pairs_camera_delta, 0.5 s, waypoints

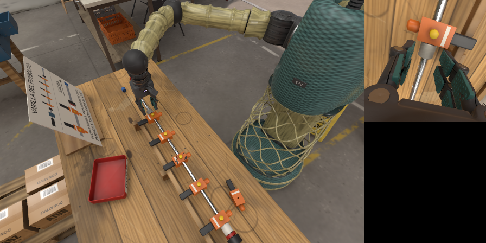R -152 -67 846, 5 60 80, -86 43 -28, 44. Base. Camera 734, -4 -61 -79

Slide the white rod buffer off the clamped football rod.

position x=+2 y=+11 z=+15 | base forward=+0 left=+0 turn_left=+0.0
